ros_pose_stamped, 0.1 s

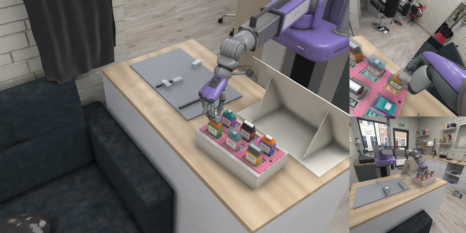R 772 252 1038, 0 15 -99, 99 16 2, 20, tips 15 30 122, 24 66 123, 7 65 123, -8 28 68, -17 31 59. Base. Camera 1454 959 1869, -44 -61 -65, -82 58 1
pose: {position: {x: 0.7718, y: 0.2524, z: 1.0380}, orientation: {x: -0.646, y: -0.760, z: -0.055, w: 0.049}}
gripper: {position: 0.0204}
thumb: {thumb_x: 0.0153, thumb_y: 0.0299, thumb_z: 0.1220}
index: {index_x: 0.0241, index_y: 0.0656, index_z: 0.1228}
middle: {middle_x: 0.0067, middle_y: 0.0650, middle_z: 0.1227}
ring: {ring_x: -0.0083, ring_y: 0.0282, ring_z: 0.0676}
little: {little_x: -0.0171, little_y: 0.0310, little_z: 0.0592}
base: {forward: 0.0000, left: 0.0000, turn_left: 0.000}

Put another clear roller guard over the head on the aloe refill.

pose: {position: {x: 0.7699, y: 0.2556, z: 1.0368}, orientation: {x: -0.647, y: -0.759, z: -0.049, w: 0.054}}
gripper: {position: 0.0058}
thumb: {thumb_x: 0.0152, thumb_y: 0.0379, thumb_z: 0.1198}
index: {index_x: 0.0237, index_y: 0.0621, index_z: 0.1221}
middle: {middle_x: 0.0064, middle_y: 0.0604, middle_z: 0.1211}
ring: {ring_x: -0.0084, ring_y: 0.0281, ring_z: 0.0662}
little: {little_x: -0.0162, little_y: 0.0311, little_z: 0.0606}
base: {forward: 0.0002, left: -0.0002, turn_left: 0.000}
